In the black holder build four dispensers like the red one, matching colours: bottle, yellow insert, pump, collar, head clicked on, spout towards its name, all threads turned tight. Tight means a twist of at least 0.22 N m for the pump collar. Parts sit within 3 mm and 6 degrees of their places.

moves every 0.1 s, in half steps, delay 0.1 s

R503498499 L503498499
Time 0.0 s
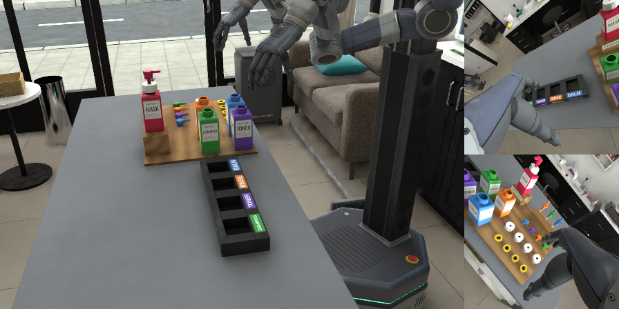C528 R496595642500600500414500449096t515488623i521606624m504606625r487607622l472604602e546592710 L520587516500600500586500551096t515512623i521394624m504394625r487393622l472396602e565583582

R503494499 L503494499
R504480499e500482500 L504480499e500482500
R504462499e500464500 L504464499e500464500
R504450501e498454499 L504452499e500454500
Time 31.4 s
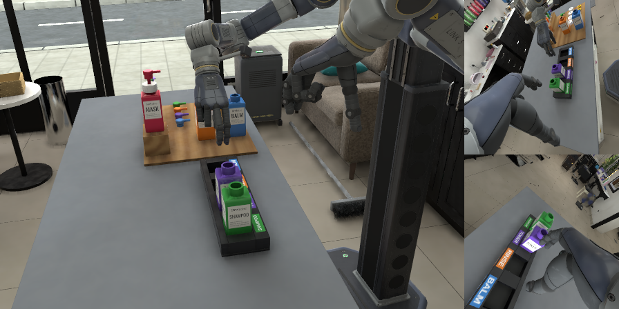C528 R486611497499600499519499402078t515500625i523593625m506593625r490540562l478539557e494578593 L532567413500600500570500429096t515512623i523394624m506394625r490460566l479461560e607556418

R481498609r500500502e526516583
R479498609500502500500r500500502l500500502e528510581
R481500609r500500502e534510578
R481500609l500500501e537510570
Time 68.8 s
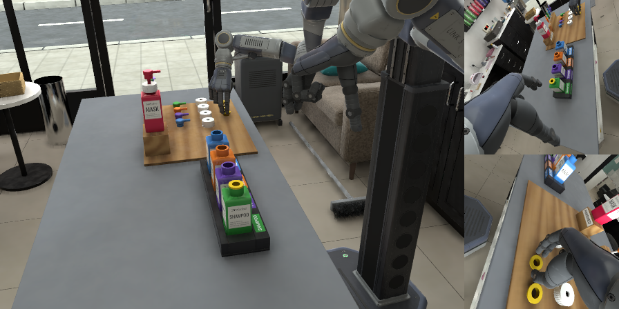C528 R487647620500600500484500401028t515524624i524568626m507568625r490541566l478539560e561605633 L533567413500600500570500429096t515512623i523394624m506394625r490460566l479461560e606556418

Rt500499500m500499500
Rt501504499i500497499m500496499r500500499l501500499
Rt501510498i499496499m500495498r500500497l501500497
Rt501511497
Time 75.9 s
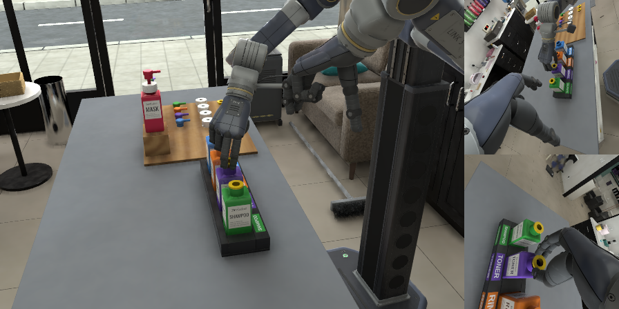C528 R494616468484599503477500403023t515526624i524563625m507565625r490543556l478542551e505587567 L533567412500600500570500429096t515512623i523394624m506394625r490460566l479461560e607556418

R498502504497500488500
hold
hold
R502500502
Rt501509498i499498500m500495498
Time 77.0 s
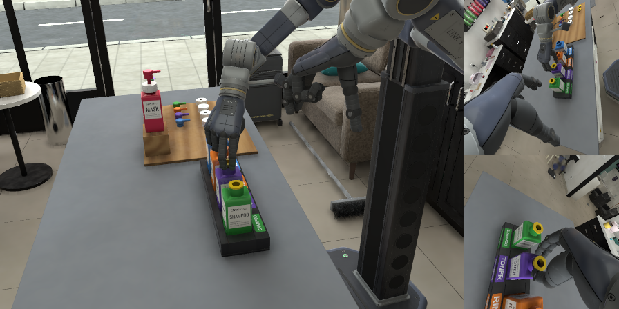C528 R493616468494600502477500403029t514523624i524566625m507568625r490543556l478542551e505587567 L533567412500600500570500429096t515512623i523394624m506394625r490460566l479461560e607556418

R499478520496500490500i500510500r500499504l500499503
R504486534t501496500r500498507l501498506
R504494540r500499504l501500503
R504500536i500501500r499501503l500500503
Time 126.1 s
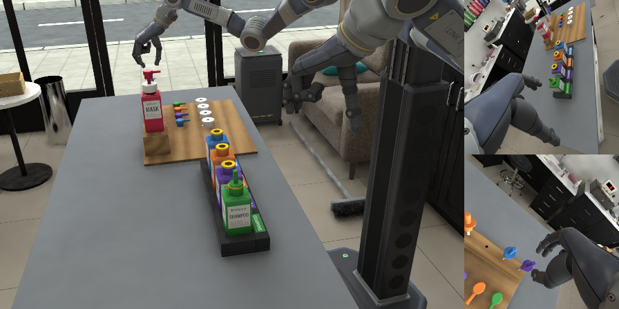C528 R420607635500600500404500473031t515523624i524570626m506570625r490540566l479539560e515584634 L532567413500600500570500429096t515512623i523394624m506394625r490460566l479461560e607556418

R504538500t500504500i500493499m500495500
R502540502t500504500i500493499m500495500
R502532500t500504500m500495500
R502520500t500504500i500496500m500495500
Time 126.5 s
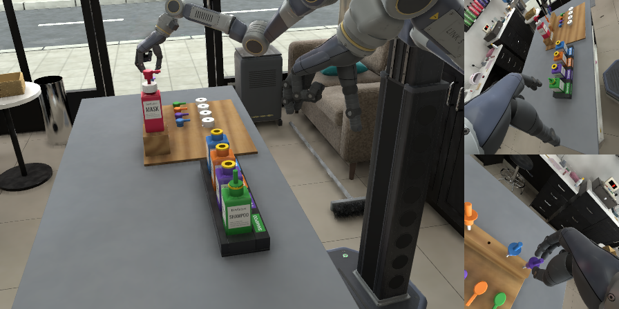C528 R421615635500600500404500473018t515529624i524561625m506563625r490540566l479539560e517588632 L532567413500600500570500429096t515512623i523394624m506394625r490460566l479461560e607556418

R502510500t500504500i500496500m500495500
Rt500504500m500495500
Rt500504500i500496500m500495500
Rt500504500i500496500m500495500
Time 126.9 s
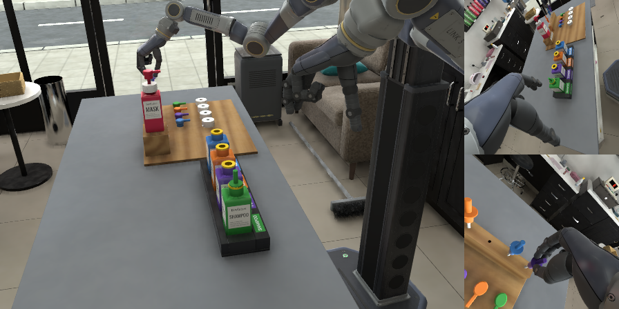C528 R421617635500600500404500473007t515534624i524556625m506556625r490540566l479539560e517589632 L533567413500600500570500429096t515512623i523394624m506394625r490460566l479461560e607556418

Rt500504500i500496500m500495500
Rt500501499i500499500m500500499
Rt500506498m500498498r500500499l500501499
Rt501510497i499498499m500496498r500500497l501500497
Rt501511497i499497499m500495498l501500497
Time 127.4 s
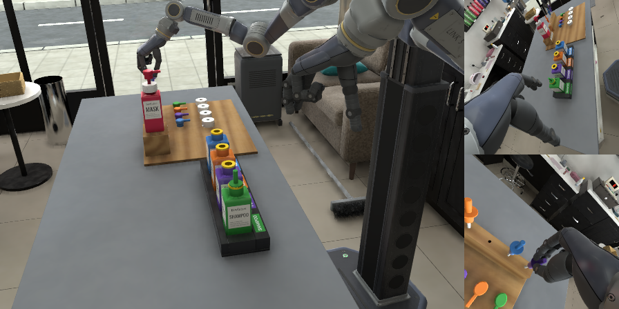C528 R421617635500600500404500473003t515535624i524553625m506555625r490540566l479539560e517589632 L533567413500600500570500429096t515512623i523394624m506394625r490460566l479461560e606556418

Ri499496498r500500497l501501497
Rt500510497i499495498m499493497r500500497l501501497
Rr500500497
R502498502t499506498i499498499m500495498r500500497l500500498
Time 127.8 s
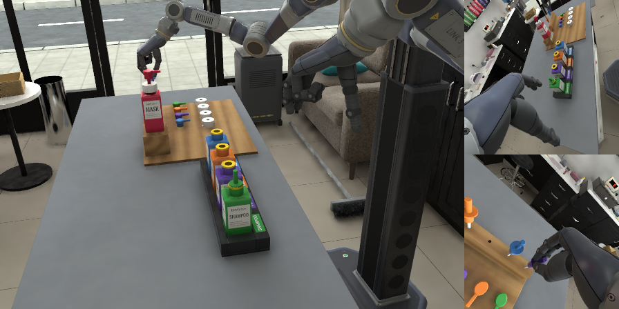C528 R421617635500600500404500473001t516537624i523552625m506554625r490540562l479540556e517589632 L533567413500600500570500429096t515512623i523394624m506394625r490460566l479461560e606556418

R502488502r500500497l500500498
R502472500l500500498
R502450500r500501498l500501498
R502430500e487468515
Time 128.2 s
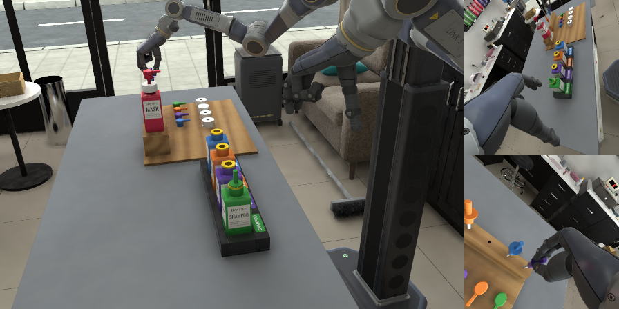C528 R421615635500600500404500473001t515537624i523552624m507554625r490540559l479540553e517588632 L532567413500600500570500429096t515512623i523394624m506394625r490460566l479461560e606556418

R502410498
R504398496i500499500r499501499l500501499
R511394482
R515396469
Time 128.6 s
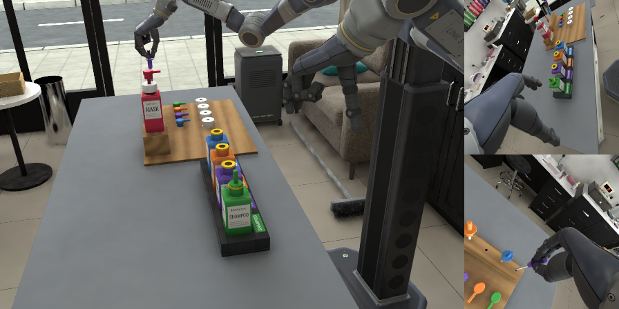C528 R421597635500600500404500473001t516537624i523552625m507554625r490541557l478541551e513580635 L533567413500600500570500429096t515512623i523394624m506394625r490460566l479461560e607556418

R520402457500498500500
R525412447t499508498r500501499
R533442429500496500500e488486497
R540474412500492500500i499498499m499494497
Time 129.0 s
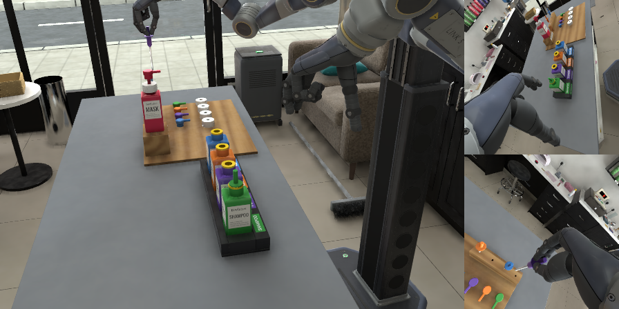C528 R425576626500600500404500472001t516537624i523552625m507554625r490542556l478542551e509573636 L532567413500600500570500429096t515512623i523394624m506394625r490460566l479461560e607556418

R545496404498488498500t499509497i499497499m499493497
R545502400498486498500t499510497
R545504400500486500500i500496499
R547504402500484500500m500493497
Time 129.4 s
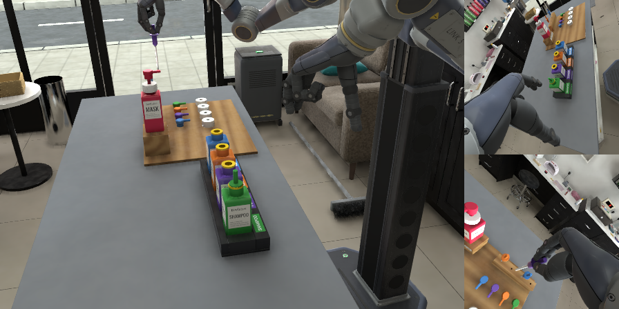C528 R433573605500600500406500465001t515537624i523552625m506554625r490542556l478542551e508576632 L533567413500600500570500429096t515512623i523394624m506394625r490460566l479461560e607556418

R547504402498480498500e491512476
R545504402498478498500e489508475
R543502404500478500500
R545502402500478500500
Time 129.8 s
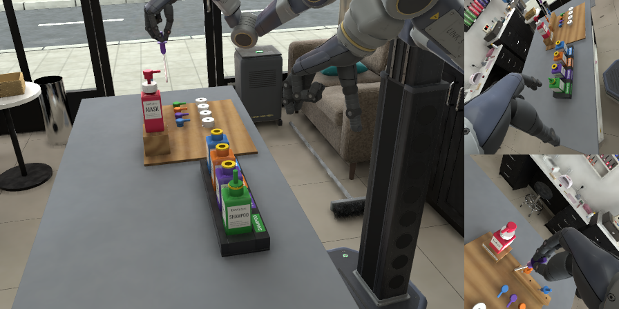C528 R443574583500600500412500452000t515537624i524551625m507554626r490542556l478542551e506580627 L533567412500600500570500429096t515512623i523394624m506394625r490460566l479461560e607556418

R545504402498478500500
R545504402498476500500
R545502402500474500500
R545502404500476500500e480494459
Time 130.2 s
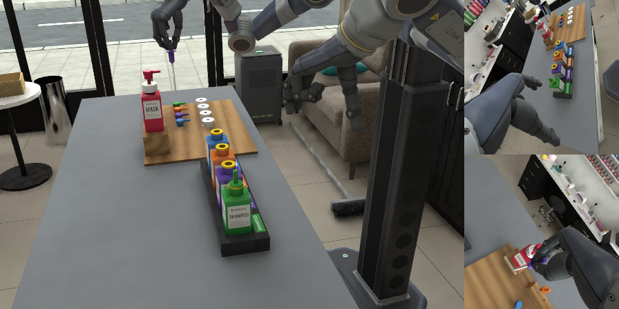C528 R452574561500600500422500438000t515537624i524551625m507554626r490542556l478542551e503582618 L532567412500600500570500429096t515512623i523394624m506394625r490460566l479461560e607556418

R545504404498476500500e480492459
R545504404498476500500
R545502402500476500500t499511496i499498499m499492496
R545502402500476500500
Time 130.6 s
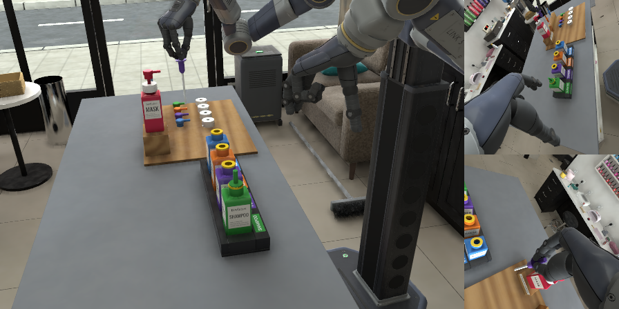C528 R462575539500600500435500424000t515537624i524551625m507554626r490542556l478542551e498580609 L533567412500600500570500429096t515512623i523394624m506394625r490460566l479461560e607556418

R545504404498476500500
R545504404498478500500
R545502404498480500500e489484439
R545502404500482500500e489478437
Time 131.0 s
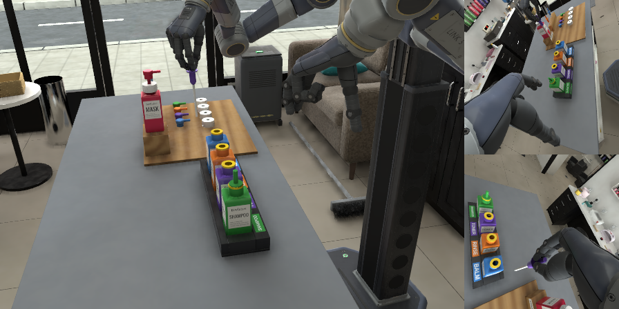C528 R471576517500600500449500414000t515538624i524552625m506554626r490542556l478542551e495578595 L533567412500600500570500429096t515512623i523394624m506394625r490460566l479461560e607556418

R545502404500484500500e493480434
R545504404498486500500e499482430
R545504404498488500500e503482430
R544506406498490500500
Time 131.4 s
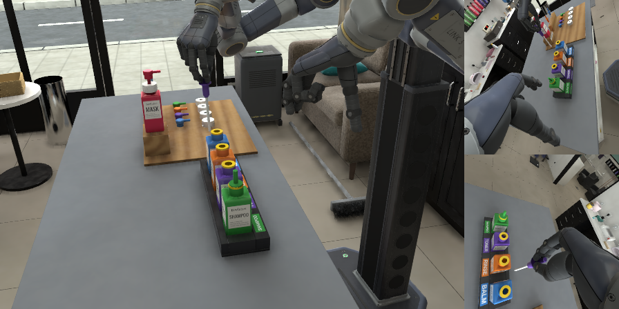C528 R481577495500600501461501408000t515538624i524552625m506554626r490542556l478542551e493573580 L533567412500600500570500429096t515512623i523394624m506394625r490460566l479461560e607556418

R540504416498492502500
R533506429498494502500
R527506445
R520506461
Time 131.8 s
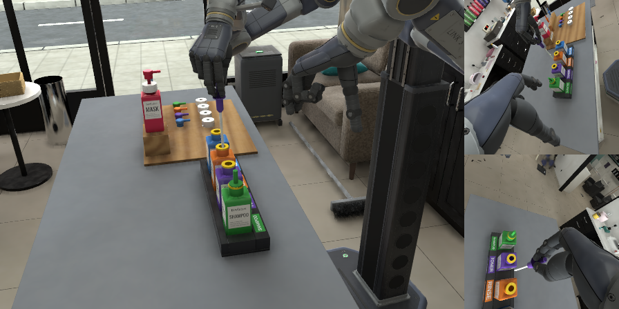C528 R489579476500600500467500406000t515538624i524552625m506554626r490542556l478542551e495570566 L533567412500600500570500429096t515512623i523394624m506394625r490460566l479461560e607556418

R515506475
R511504486
R504502496
R502500500
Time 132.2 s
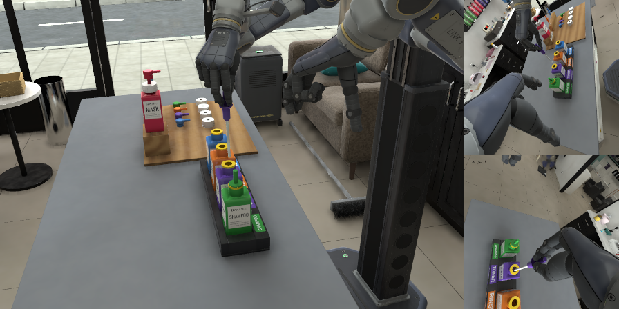C528 R492580469500600500467500406000t515538624i524552625m506554626r490542556l478542551e497569561 L533567412500600500570500429096t515512623i523394624m506394625r490460566l479461560e607556418

hold
hold
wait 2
R502498506
hold
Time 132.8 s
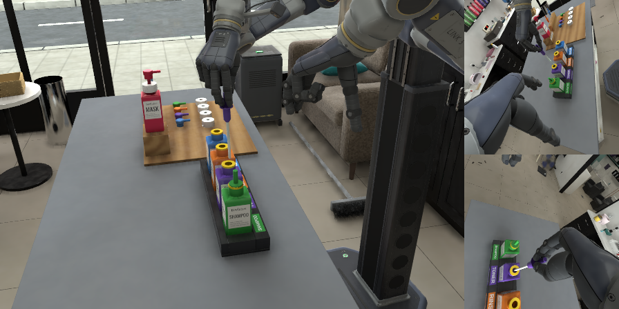C528 R492580469500600500467500406000t515538624i524552625m506554626r490542556l478542551e497569561 L533567412500600500570500429096t515512623i523394624m506394625r490460566l479461560e607556418

R500498506
Rt499509497m499491495
hold
hold
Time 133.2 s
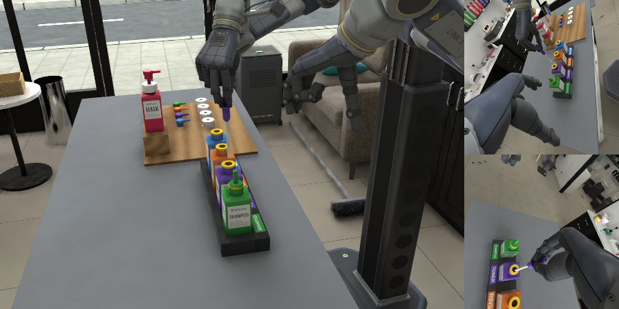C528 R492580469500600500467500406000t515537624i524552625m506554625r490542556l478542551e497569561 L533567412500600500570500429096t515512623i523394624m506394625r490460566l479461560e607556418

R504504500
R504510498500500502500
R504518498500500504500
R504526500
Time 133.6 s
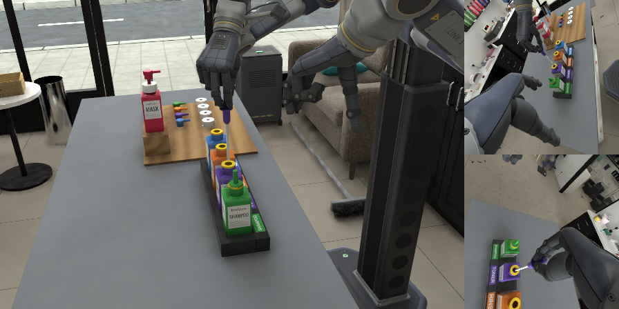C528 R492582468499600500467499406000t515537624i524552625m506554625r490542556l478542551e497570561 L533567412500600500570500429096t515512623i523394624m506394625r490460566l479461560e607556418

R502540502e503520512
R500554504e505526516
R502566504e511536517
R502572502e515538517
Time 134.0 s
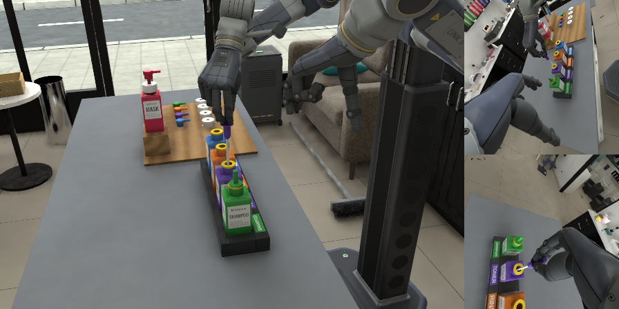C528 R492592468498600500467499406000t515537624i524552625m506554625r490542556l478542551e498574563 L533567412500600500570500429096t515512623i523394624m506394625r490460566l479461560e607556418

R502566502
R502554504
R502540504
R502530502
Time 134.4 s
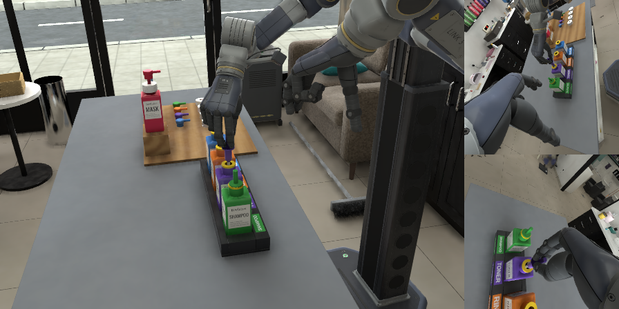C528 R493606468498600500467499406000t515537624i524552625m506554625r490542556l478542551e501582566 L533567412500600500570500429096t515512623i523394624m506394625r490460566l479461560e607556418

R502526502
R502526502
R500524504
R500520504
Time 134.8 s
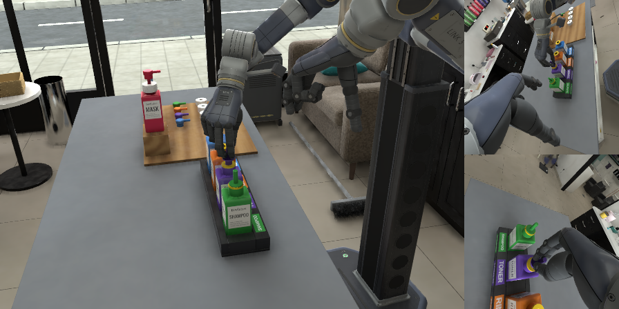C528 R493612468498600500467499406000t515537624i524552625m506554625r490542556l478542551e503585568 L533567412500600500570500429096t515512623i523394624m506394625r490460566l479461560e607556418

R502512502
R502506502
hold
hold
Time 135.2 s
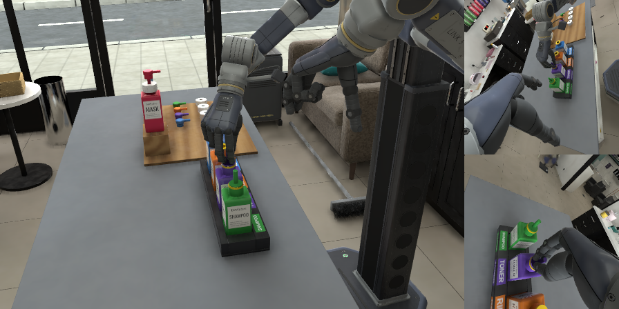C528 R492615468498600500467499406000t515537624i524552625m506554625r490542556l478542551e504586568 L533567412500600500570500429096t515512623i523394624m506394625r490460566l479461560e607556418

Rt498507498i500499500m500494497
R502496502t499502499m500498499
R502486502t500499500i500501500m500501500
R502470502t500498500i500502500m500502500
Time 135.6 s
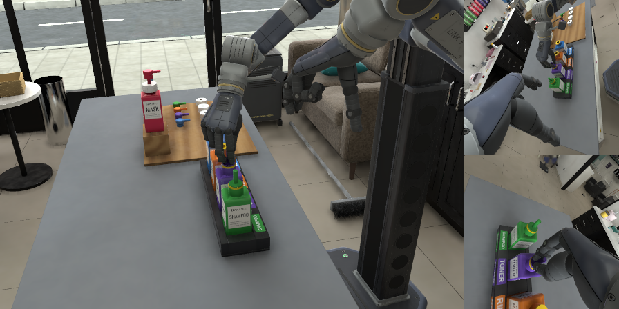C528 R492614468498600500467499406001t515536624i524552625m506554625r490542556l478542551e504586568 L533567412500600500570500429096t515512623i523394624m506394625r490460566l479461560e607556418

R502450504t500497500i500504500m500503500
R501438512t500496500i500505500m500504500e482472497
R500442542t500489500i500514500m500513500r500500503l500499504e481484521
R501454574500502500500i500515500m500513500r500499504l500499503e486504547
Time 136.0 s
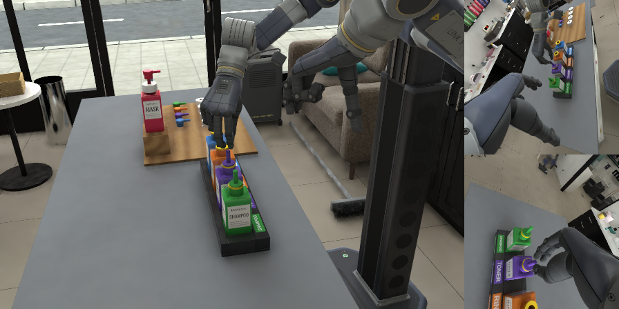C528 R493603470498600500467499406010t515532624i524557625m506559625r490542556l478542551e502582567 L533567412500600500570500429096t515512623i523394624m506394625r490460566l479461560e607556418

R497470596500506500500r500498507l501498506e493520564
R493484606500510500500l500499503e501528572
R491492608500512498500r500501503l500500503e509530574
R487494608500516498500r500500502l500500502e515528573
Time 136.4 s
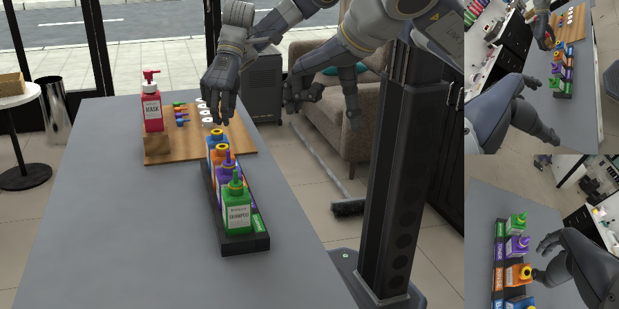C528 R491598490497600499462498408031t515524624i524570625m506570625r490540563l478540557e500586580 L533567413500600500570500429096t515512623i523394624m506394625r490460566l479461560e607556418

R483494605502520498500r500500502
R479492605502522498500
R475492605500524500500r500499501l501500501
R471492605500526500500
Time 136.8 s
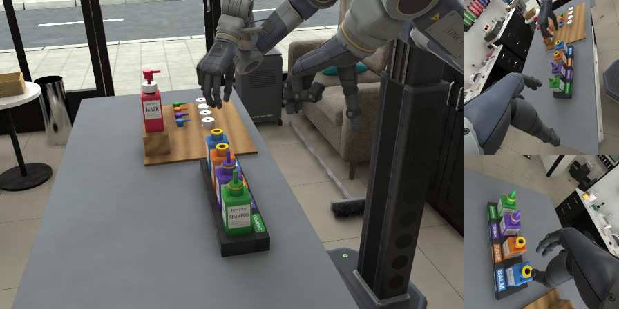C528 R487596513498600499448498414032t515523624i524570625m506571626r490541565l478539559e504592596 L533567412500600500570500429096t515512623i523394624m506394625r490460566l479461560e607556418

R467492603502528498500e525512557
R461492600502528498500e524508553
R457494598502530500500e526508547
R455494596500530500500e524508541
